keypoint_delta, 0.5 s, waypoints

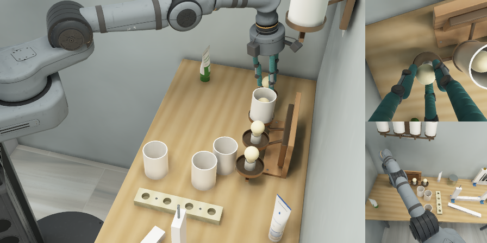R 266 886 1084, 15 99 0, 20 -3 -98, 37. Camera 1010, 0 70 72, 100 0 0

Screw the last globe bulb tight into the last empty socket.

R500500499511498500489503507
